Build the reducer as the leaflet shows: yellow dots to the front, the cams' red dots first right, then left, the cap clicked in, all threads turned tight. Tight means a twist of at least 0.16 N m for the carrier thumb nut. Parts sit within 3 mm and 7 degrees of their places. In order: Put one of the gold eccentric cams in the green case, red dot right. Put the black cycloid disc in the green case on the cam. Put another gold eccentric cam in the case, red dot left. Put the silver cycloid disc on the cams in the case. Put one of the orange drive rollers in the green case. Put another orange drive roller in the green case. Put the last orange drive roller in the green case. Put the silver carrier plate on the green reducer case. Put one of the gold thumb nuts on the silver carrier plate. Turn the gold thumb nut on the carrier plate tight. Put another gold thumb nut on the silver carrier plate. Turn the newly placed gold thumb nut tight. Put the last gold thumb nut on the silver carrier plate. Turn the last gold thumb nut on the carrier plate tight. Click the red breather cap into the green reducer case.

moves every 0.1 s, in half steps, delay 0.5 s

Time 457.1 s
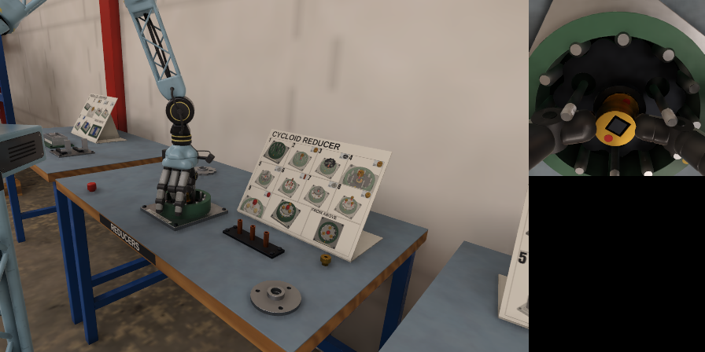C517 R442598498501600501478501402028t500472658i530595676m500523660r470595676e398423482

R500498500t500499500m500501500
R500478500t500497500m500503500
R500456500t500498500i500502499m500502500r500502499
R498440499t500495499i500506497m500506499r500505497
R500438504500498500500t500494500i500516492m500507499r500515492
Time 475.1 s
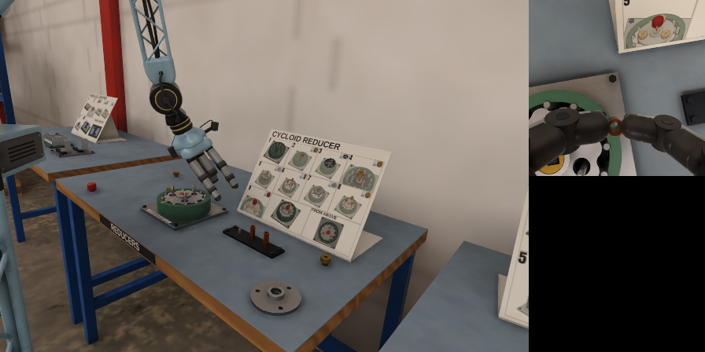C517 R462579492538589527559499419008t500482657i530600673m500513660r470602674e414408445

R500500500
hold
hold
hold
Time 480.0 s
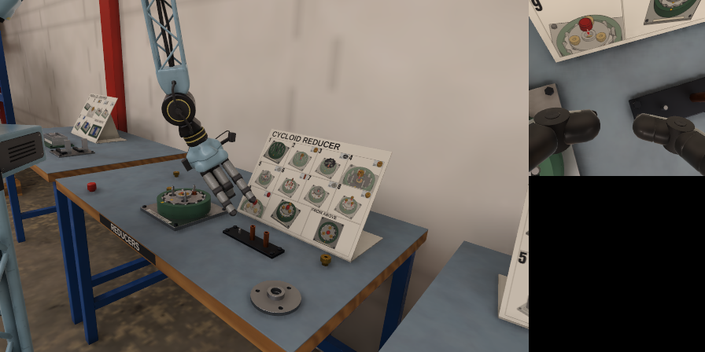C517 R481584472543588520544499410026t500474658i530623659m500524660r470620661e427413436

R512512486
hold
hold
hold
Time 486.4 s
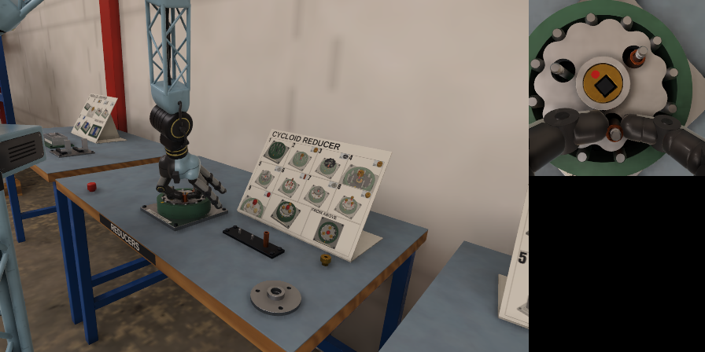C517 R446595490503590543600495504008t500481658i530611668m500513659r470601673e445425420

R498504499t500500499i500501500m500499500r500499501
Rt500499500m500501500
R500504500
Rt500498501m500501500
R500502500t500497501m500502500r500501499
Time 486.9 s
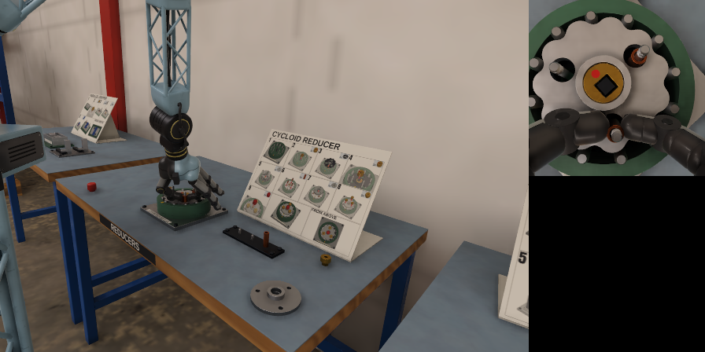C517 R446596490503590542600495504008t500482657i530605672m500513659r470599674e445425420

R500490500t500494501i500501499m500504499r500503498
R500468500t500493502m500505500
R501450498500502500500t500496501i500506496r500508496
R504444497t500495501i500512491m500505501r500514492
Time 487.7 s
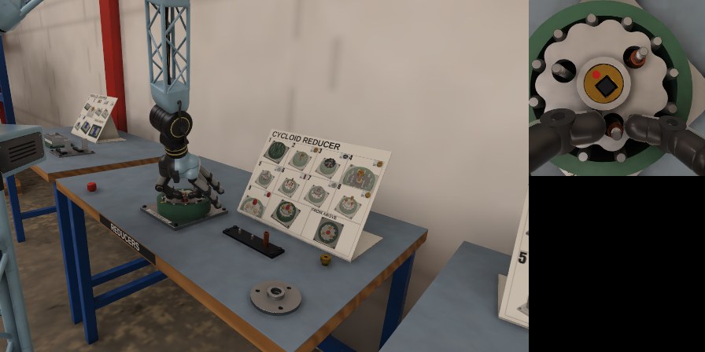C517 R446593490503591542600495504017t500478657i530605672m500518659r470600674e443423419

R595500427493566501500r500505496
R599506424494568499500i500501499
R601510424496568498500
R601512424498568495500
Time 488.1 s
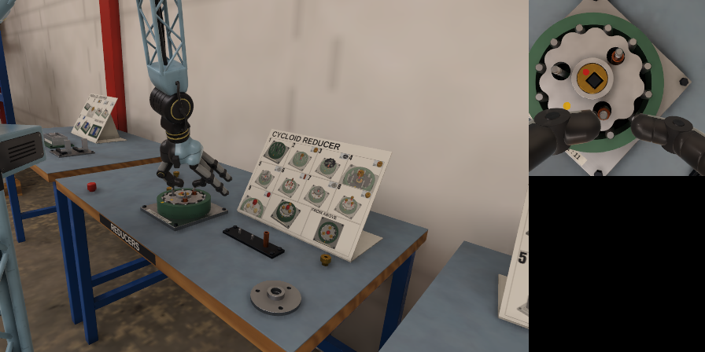C517 R450583486507591540600496493025t500474657i530619662m500522660r470616664e435415413

R600516423502568492500i500502498
R599520424504568488500i500502498
R595522427506564488500
R587522434506558488500e530532524
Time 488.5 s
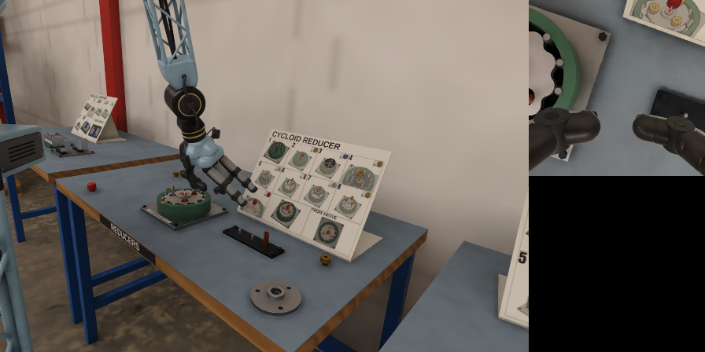C517 R470583471521593530586497449026t500474657i530624658m500523660r470625657e431411416

R568524445506546488500i500503497e530532520
R547524465505530491500
R526520480501518494500
R509510491500508496500
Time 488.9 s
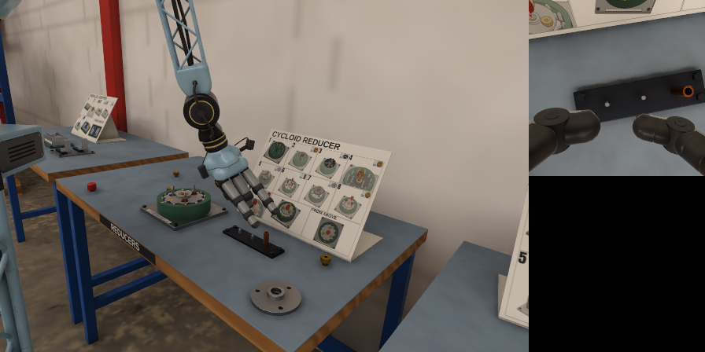C517 R493586455536592518550497414026t500474657i530623659m500523660r470624657e434415421

R500502500
hold
hold
R502524501
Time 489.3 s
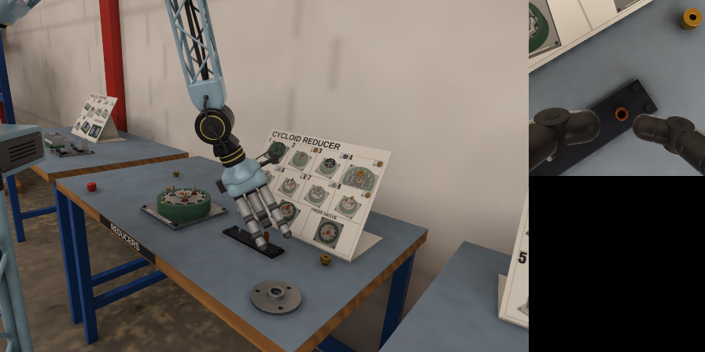C517 R508591444546588509519500402026t500474657i530623659m500523660r470624657e440421423

R502544501t500502500i500502498m500498500
R502544501t500505500m500495500
R499528502
R497514501500500500500m500495500
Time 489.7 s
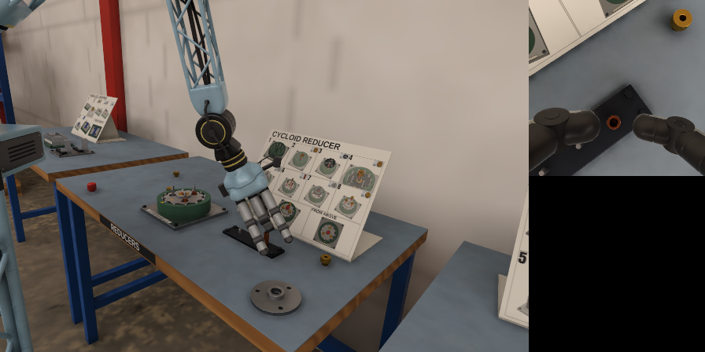C517 R509592443548587507515500401026t500474657i530623659m500523660r470624657e441422424

Rt500503500m500495500
Rt500503500m500495500
Rt500503500m500495500
Rt500504500m500495500
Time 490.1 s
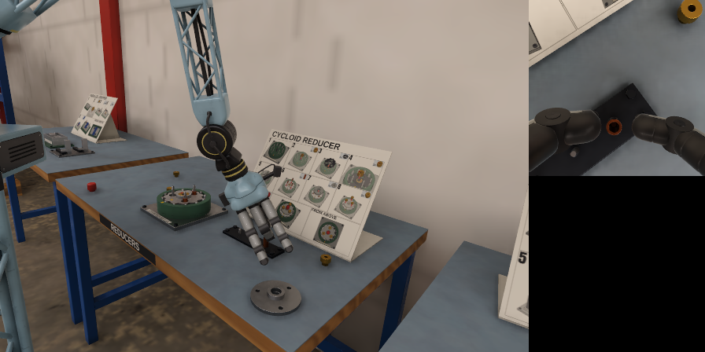C517 R510599443548587507515500401023t500475657i530622660m500522660r470624657e446428424

Rt500500499m500498499
R500496500t500502498i500501499m500495497r500498502
R500480500t500504497i500496503m500492495r500493506
R496462503i500493506m500492495r500492506
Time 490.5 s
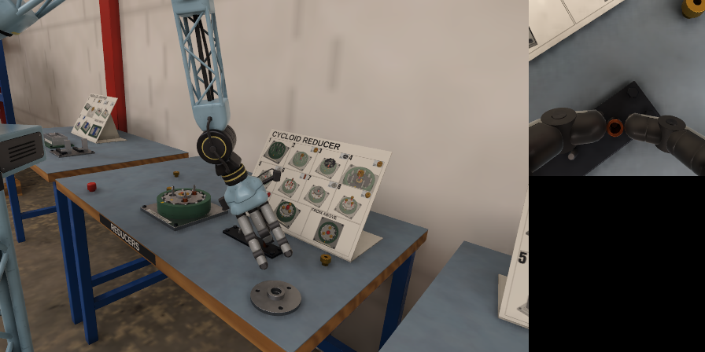C517 R510601443548587507515500401013t500479658i530622660m500516660r470624657e447429424

R482454513t500506498i500492506m500491496r500492507
R463454528500502500500i500494504r500492506
R441458546i500495503r500492506
R422462561500504500500i500494504r500492505
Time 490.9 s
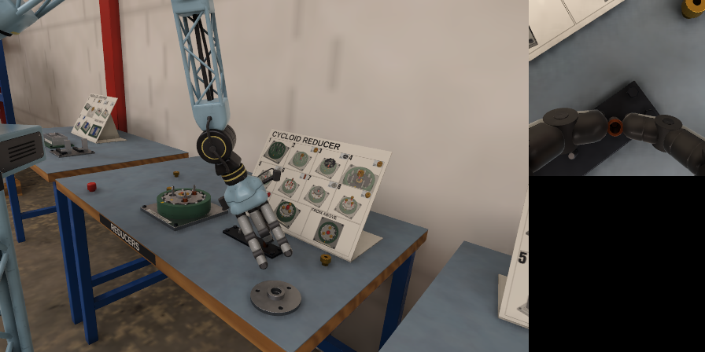C517 R510600443548587507515500401010t500480658i530621660m500514660r470624657e447429424

R411468569i500493504m500490495r500492505
R408474572497504501500i500493504r500493504
R409478568497506501500r500493504
R410480571i500495502r500494503e436476555
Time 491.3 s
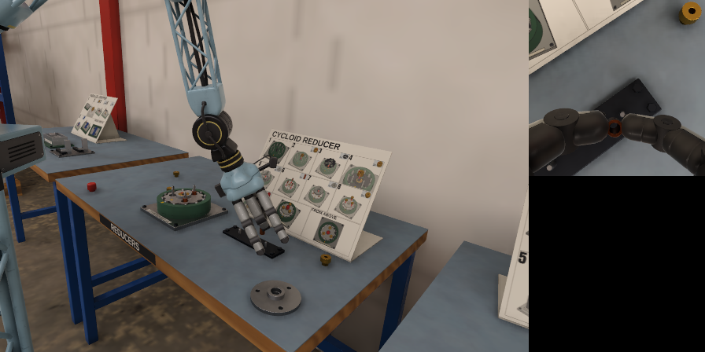C517 R506592446548587507515500401008t500481657i530612668m500513660r470615665e440422427

R411482569500504500500i500496502r500495503e443480541
R412484568500504500500i500495502r500496502e440484544
R409486573500504500500i500495502r500496502e434486550
R405486573499504502500e429488552
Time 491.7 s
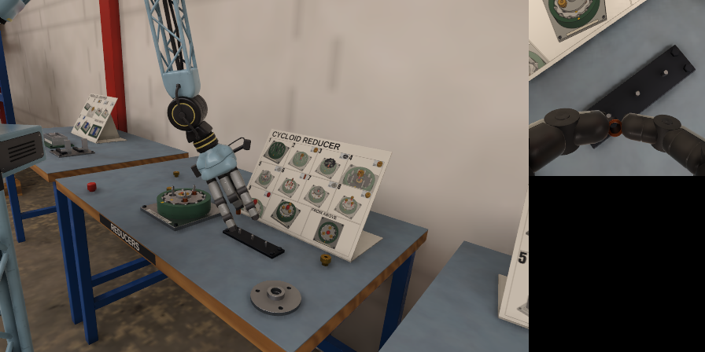C517 R487584459548587506512500401008t500482657i530604672m500513660r470606671e425414440

R408488572499504502500
R408490572500504500500
R415492567500504500500
R424496558500504500500
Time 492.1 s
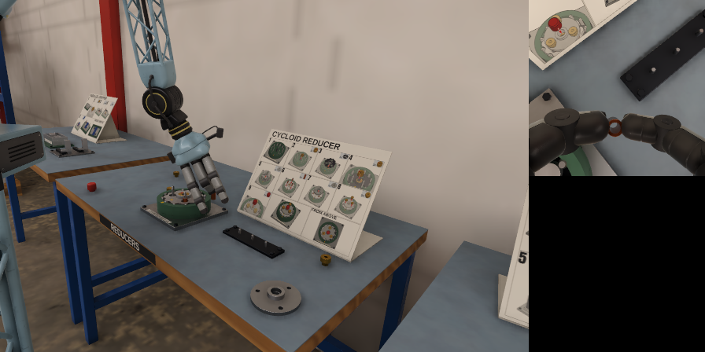C517 R468580474549587504509500400008t500482657i530599675m500513660r470599675e412409451

R444502544
R462510530
R481510515
R494504504499500502500
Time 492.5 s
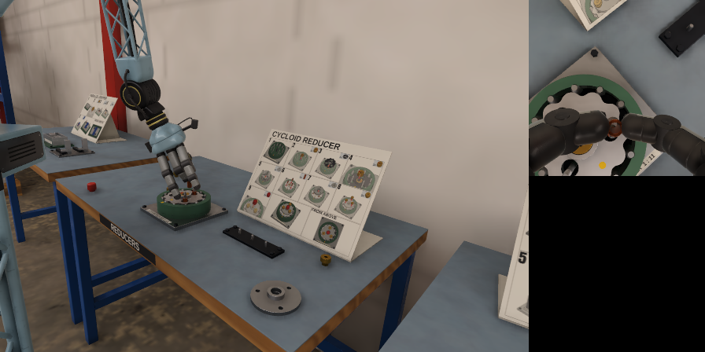C517 R448578490549587503505500400008t500482657i530595676m500513660r470597676e397407461

hold
hold
hold
hold
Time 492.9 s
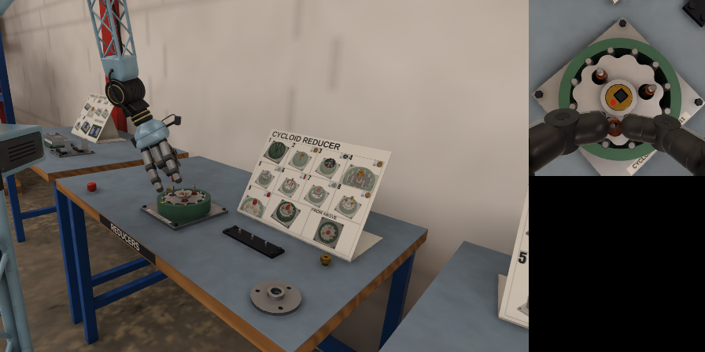C517 R435578499549587502504500400008t500482657i530595676m500513660r470597676e389407467

R503512499499500502500
R505524498500500504500
R505526498500500504500
R501516498
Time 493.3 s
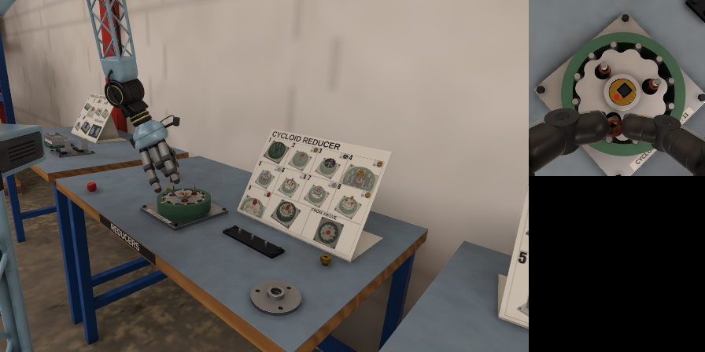C517 R434579500549587502504500400008t500482657i530595676m500513660r470597676e389408468

R498508499
R500504500
hold
hold
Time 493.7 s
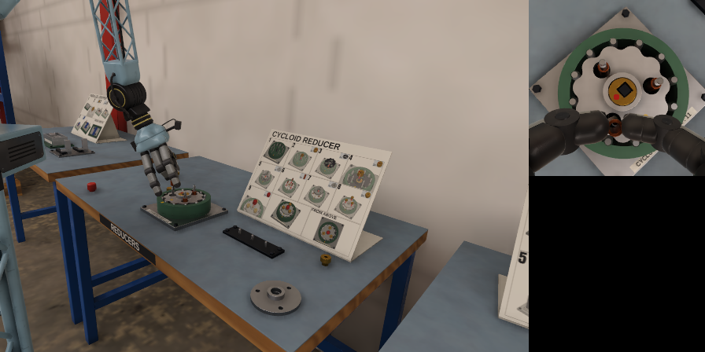C517 R435582500547588501503500400008t500482657i530595676m500513660r470597676e391409469

R499514502
R502526501
R502534501
R500534500
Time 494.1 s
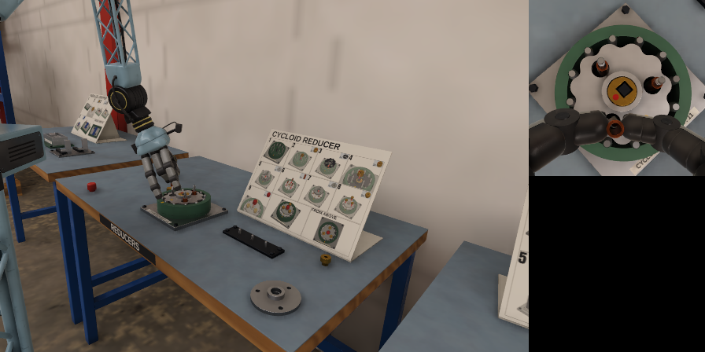C517 R435583499546589501504500400008t500482657i530595676m500513659r470597676e392411470

R500534500
R500532500
R500526500
R500518500
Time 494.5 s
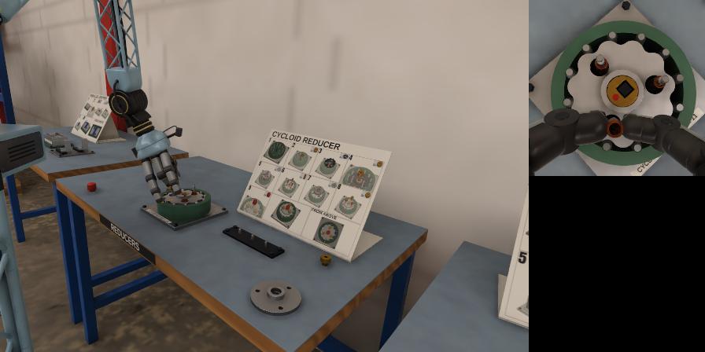C517 R435587499546589501504500400008t500481658i530595676m500513659r470597676e394413473

R500510500
hold
hold
R501502498t500504498m500493496r500499500
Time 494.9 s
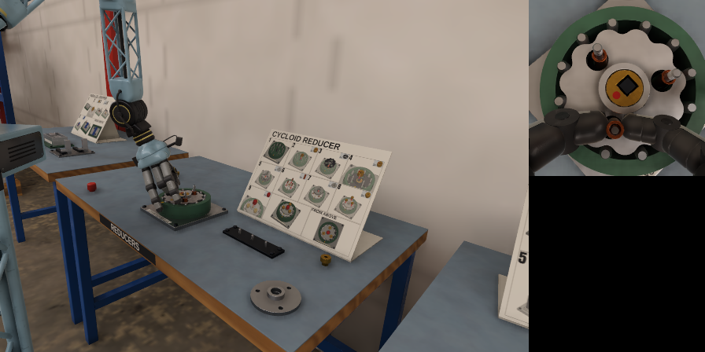C517 R435594499546589501504500400008t500481658i530595676m500513660r470597676e398419478

R501504498t500501499m500497499
Rt500499500m500500501r500501500
Rm500501500r500501500
Rt500499500
R502498501t500499500m500501500
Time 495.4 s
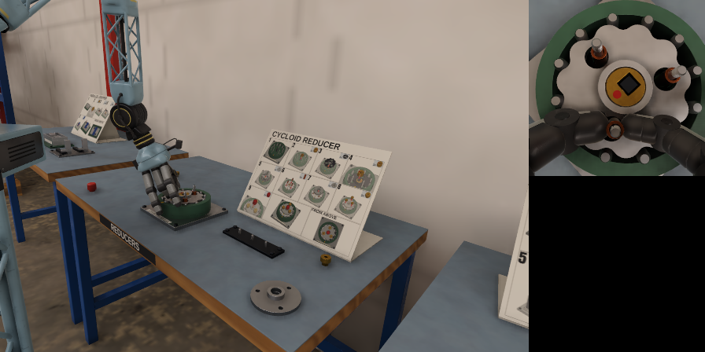C517 R435596499546589502504500400008t500481657i530595676m500513660r470597676e400421479

R500478500t500496500m500503500
R500458500t500497500m500502500
R502448496t500494500i500505497m500506500r500505497e475456461
R506450492t500493500i500516492m500509500r500515491e481458457
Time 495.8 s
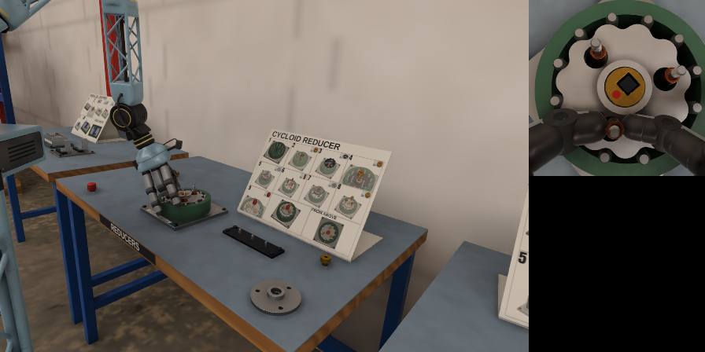C517 R435596499546589502504500400010t500480657i530595676m500514660r470597676e400421479

R524462470497496505500t500491501i500517491m500511501r500517490e494464454
R542474443495490509500t500494501i500520487r500516490
R561486419493486510500t500497501i500514490m500505500r500514489
R570494406492484512500i500512491r500511491
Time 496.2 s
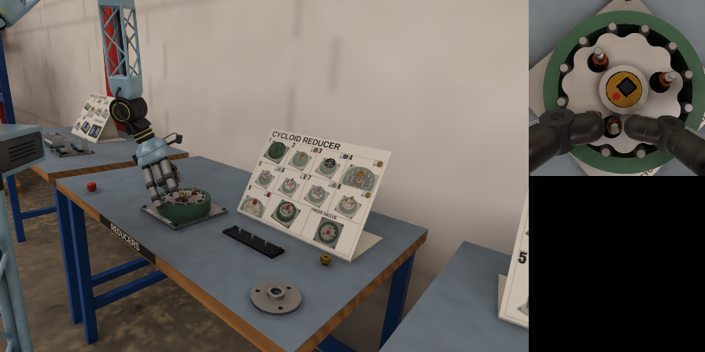C517 R435590499546589502504500400015t500478657i530595676m500516660r470597676e397417476

R575500401493482514500i500507494
R575504397493482514500
R575506397494484512500i500502498
R574508398494484512500i500504496r500501499
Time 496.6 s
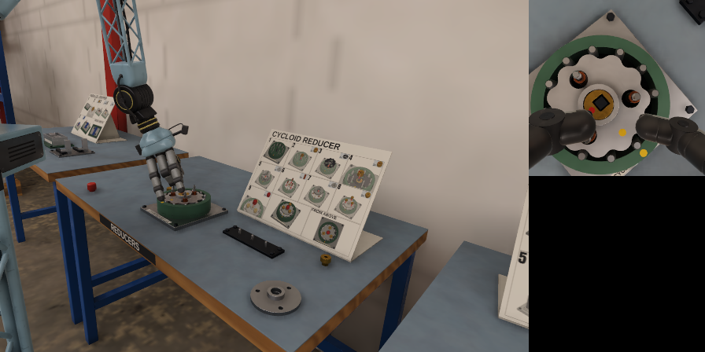C517 R441583491543590502509498400033t500470658i530615665m500527660r470615665e396410466

R574508398494482512500
R574510398494482512500
R574512398494482512500i500503497
R574512398495484513500
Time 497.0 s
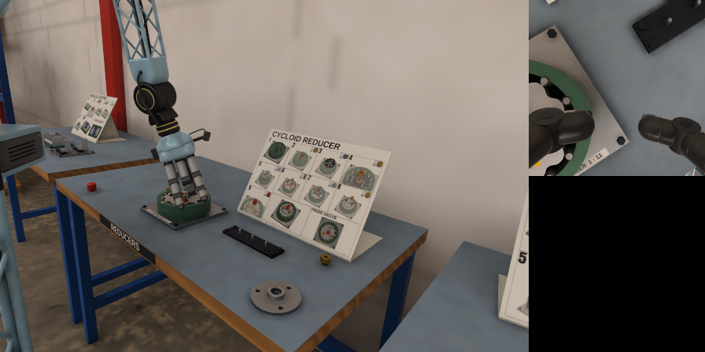C517 R457583469534594501522493403035t500469658i530621660m500528660r470624658e406407454

R574512398495482513500
R574514398496482512500i500503497
R573516400496482512500
R573516400496482512500
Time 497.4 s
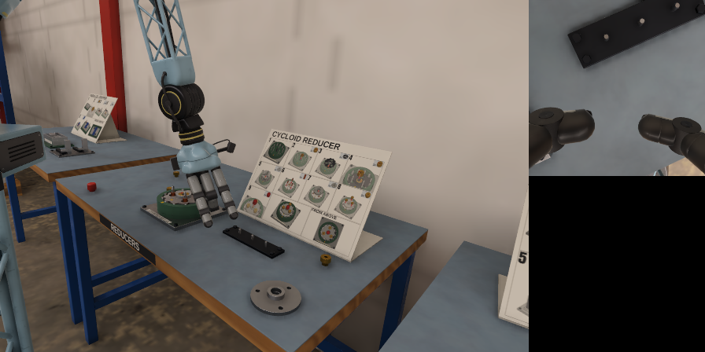C517 R473586448524597501536492407035t500469658i530621660m500528660r470625657e418409443

R575516401498482513500i500503497
R572518402498484513500
R567518408499484511500i500503497
R559518420498486508500i500503497
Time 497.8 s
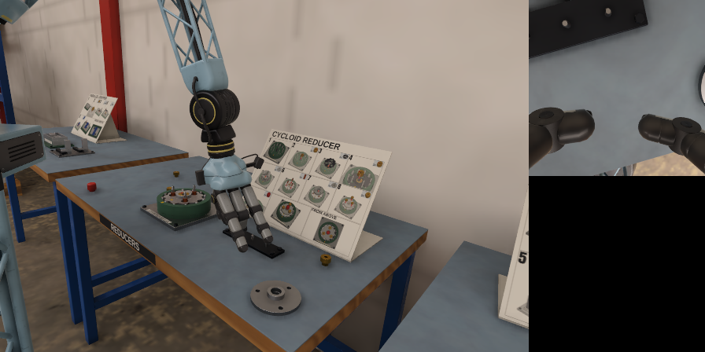C517 R489589426515599501549493413035t500469658i530620661m500528660r470625657e430415434

R543520441499490506500i500503497
R527520464500494504500i500503497
R513512484499496502500
Ri500505496
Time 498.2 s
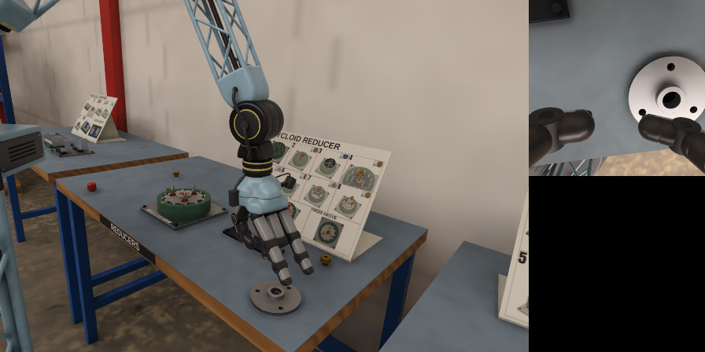C517 R505593405505600500561497421035t500469658i530619662m500528660r470625657e443424425

R500498500
hold
R500502500i500505496
R498522499499502497500i500504496
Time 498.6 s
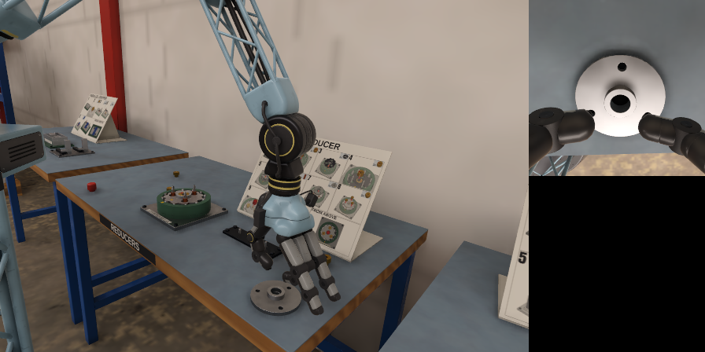C517 R513597394499600500567501425035t500469658i530616664m500528660r470625657e451433418

R496542498
R496544498i500504496
R498532499i500503497
R500514500
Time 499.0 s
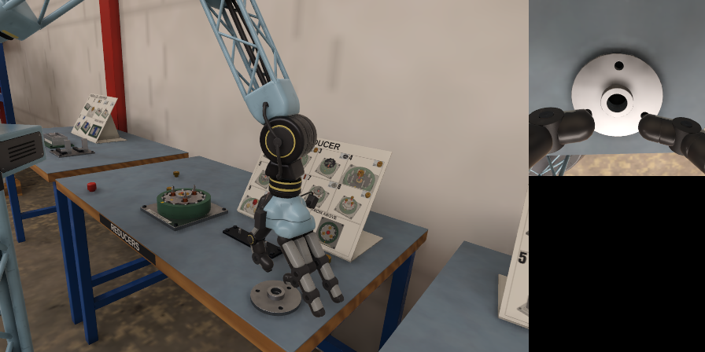C517 R513597394500600500567500426035t500469658i530621661m500528660r470625657e452433418

hold
Ri500503497
Rt500502500i500505496m500498500
Rt500505500m500495500
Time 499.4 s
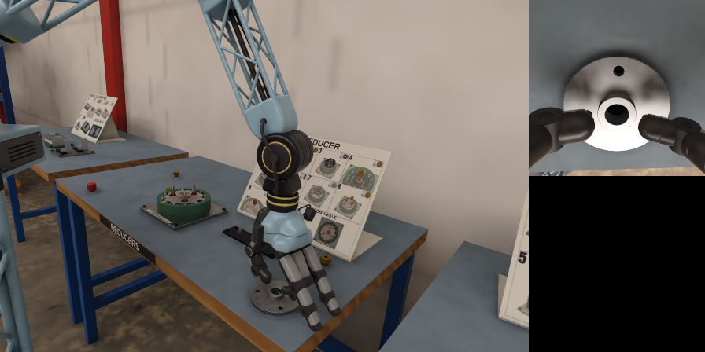C517 R513604393500600500566499425035t500469658i530621661m500528660r470625657e455437417

hold
Rt500504500m500495500
Rt500503500m500495500
Rt500501498i500501499m500494497r500499501
Rt500508495i500498501m500484492r500494505
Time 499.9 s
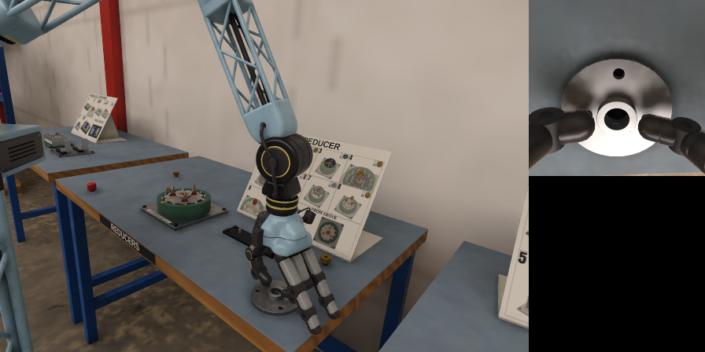C517 R513605393501600500566499425034t500470658i530620661m500528660r470625657e456439417

Rt500514491i500494505m500475485r500493506
Rt500517491i500492506m500473484r500493506
Rt500518490i500493505m500471483r500492506
Ri500495503r500492506
Ri500499501r500492506
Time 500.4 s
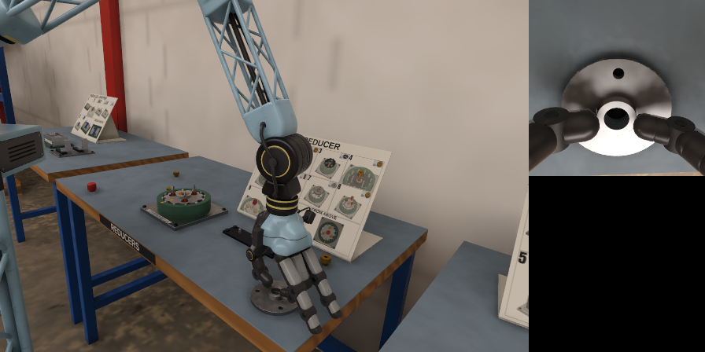C517 R513605393501600500566499425028t500473658i530622659m500524660r470624657e456439417

Ri500501499r500492505
Rr500492505
R499498502r500493504
R498494504i500503498r500493504
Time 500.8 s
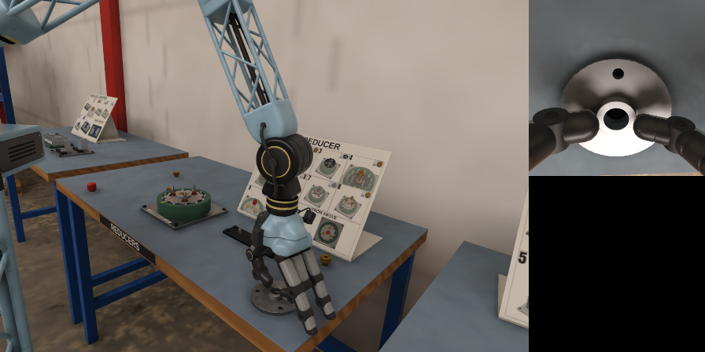C517 R513605393501600500566499425027t500473658i530609670m500524660r470615665e456439417

R491484513
R481474529r500495503
R463466555
R449460579500498500500
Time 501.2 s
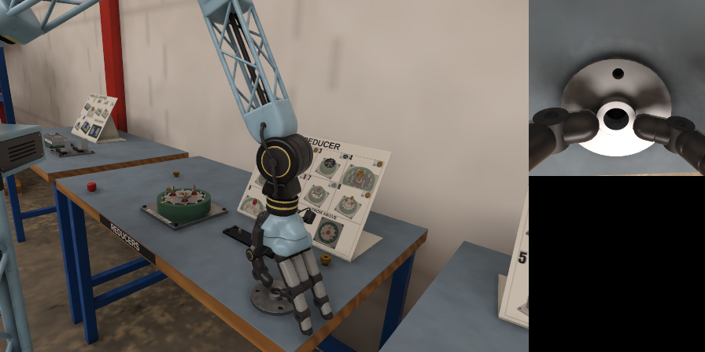C517 R513605393501600500566499425027t500473658i530604673m500524660r470606671e456439417

R440462591
R440464593499496502500
R438468592
R439468594
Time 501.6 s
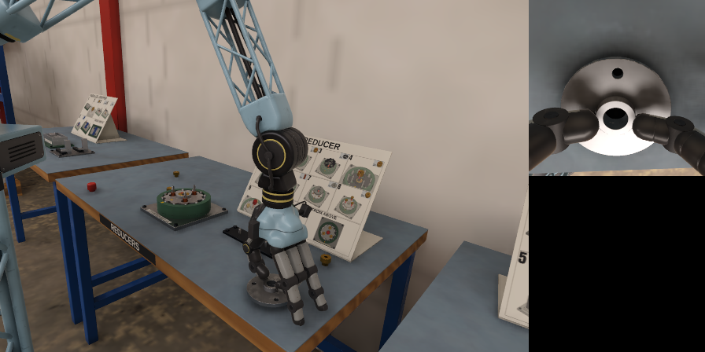C517 R510602398501600500566499425027t500473659i530604673m500523661r470600674e454436419

R437468594502498501500
R440468593502496501500
R440470593
R439472594499498502500
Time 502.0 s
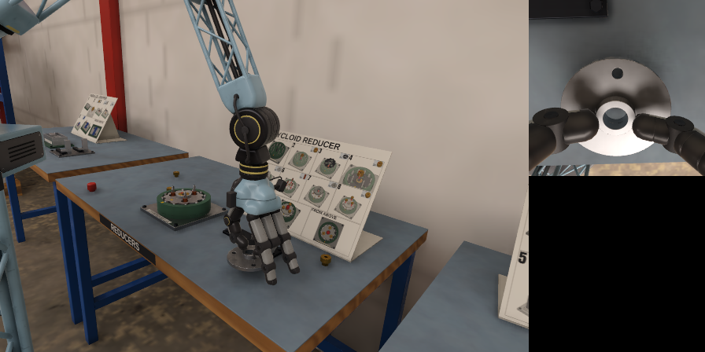C517 R497595417501600499568499426027t500473659i530604673m500523661r470599675e443427431

R437472594499496502500
R437472594
R439474594
R438476596500498500500
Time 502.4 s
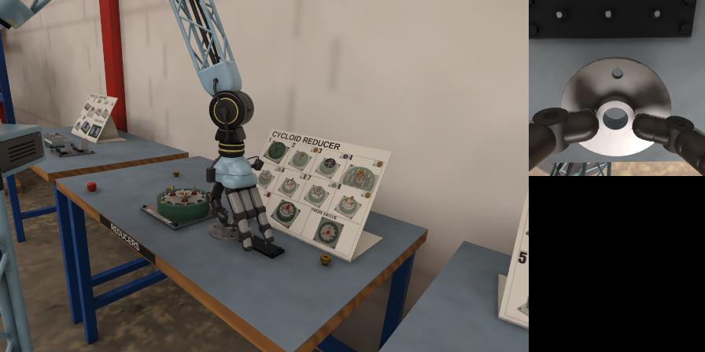C517 R484589437501600500569499428027t500473659i530604673m500523661r470598675e431419442

R438476596500496500500
R437478594
R437480594502496501500
R437482594
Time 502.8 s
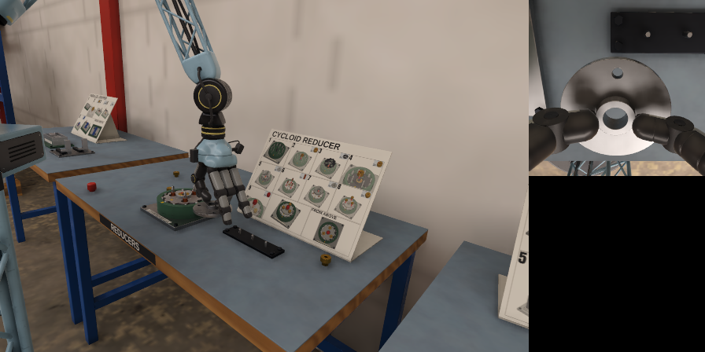C517 R470584457500600499570499429027t500473659i530604673m500523661r470598675e417414454

R442488587
R450498578499498502500
R466510554
R480518530502498501500
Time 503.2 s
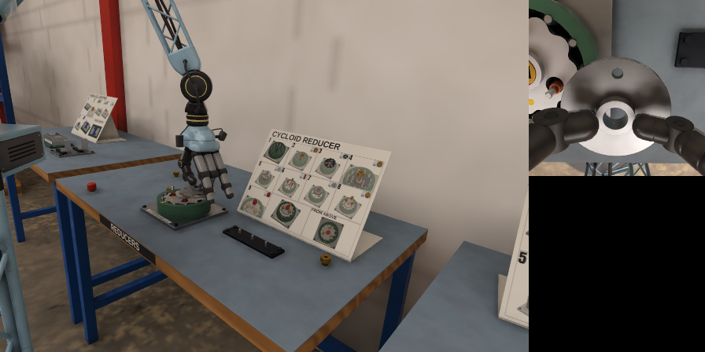C517 R456579477501600499571499430027t500473659i530605673m500523661r470598675e402411464

R490512511
R496502503
R500496500
hold
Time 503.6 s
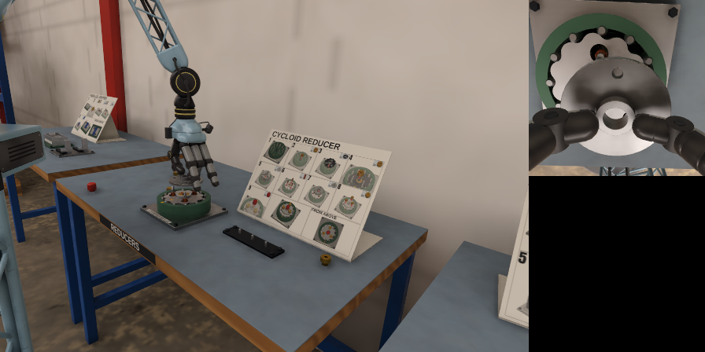C517 R445578495500600499573499431027t500473659i530605673m500523661r470598675e390411472

hold
hold
R499508497
R500520496501500503500
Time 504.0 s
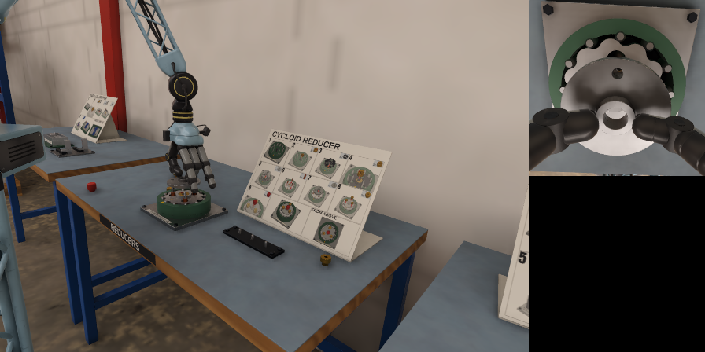C517 R443581498500600500573500432027t500473659i530605672m500523661r470598675e389412474

R502520496
R501512498
R497504501
R498500499
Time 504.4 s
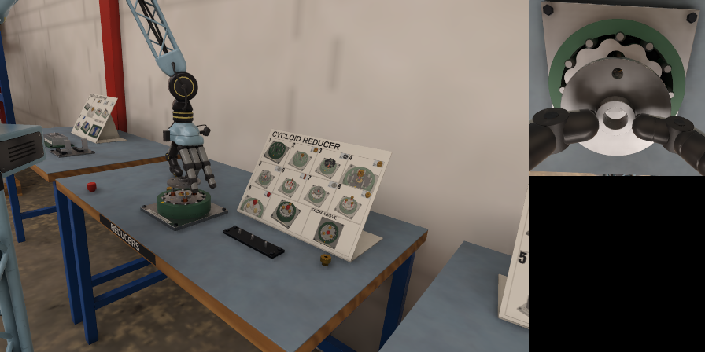C517 R443581498500600500573500432027t500473659i530605672m500523661r470598675e389412474

hold
hold
R500502500
R500506500502502501500
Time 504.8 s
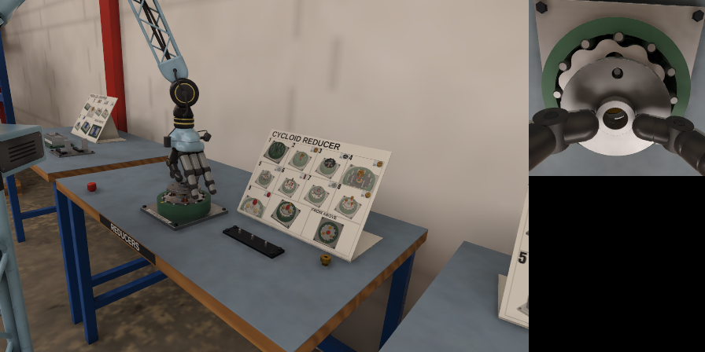C517 R443585497499600500573501432027t500473659i530605672m500523661r470598675e393415475

R500510500
R501510498
R500508500
R500506500
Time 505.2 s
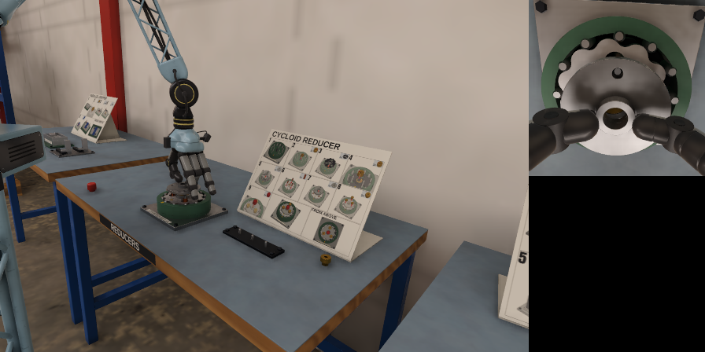C517 R443586497499600500573501432027t500473659i530605672m500523661r470598675e393415476

R500502500
hold
hold
hold
